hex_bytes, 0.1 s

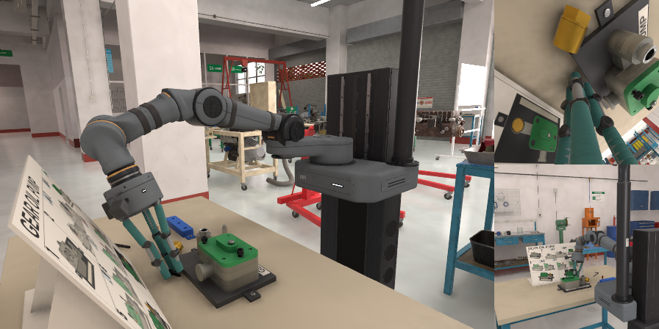R -165 321 556, 40 91 -10, 64 -21 74, 16. Base. Camera 1139, -1 19 98, 100 3 0

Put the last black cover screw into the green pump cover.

7F58097D5800800800F36800800800
